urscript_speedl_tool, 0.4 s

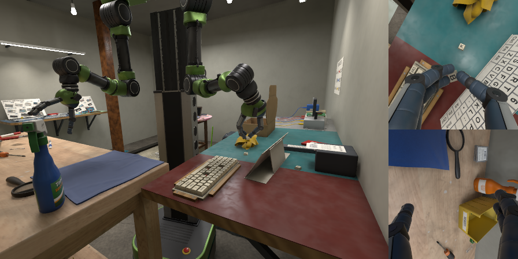R -561 101 728, -27 77 -58, -33 -64 -70, 126, tips 0 -75 146, 12 74 147, -12 74 147. L 207 183 737, -9 93 35, 99 13 -9, 6, tips 0 13 145, 12 -7 146, -12 -12 147. Base. Camera 296, -1 21 98, 100 4 0

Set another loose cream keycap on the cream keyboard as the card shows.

speedl(in_tool([0.000, 0.000, 0.000, 0.00, 0.00, 0.00]), a=5) # right
rq_move(0) # right
set_thumb([0.000, 0.000, 0.000]) # right
set_index([0.000, 0.000, 0.000]) # right
set_middle([0.000, 0.000, 0.000]) # right
speedl(in_tool([-0.201, -0.173, 0.004, -0.40, 0.06, 1.17]), a=5) # left
rq_move(249) # left
set_thumb([0.000, 0.000, 0.000]) # left
set_index([0.000, 0.000, 0.000]) # left
set_middle([0.000, 0.000, 0.000]) # left
set_base([0.000, 0.000, 0.000])
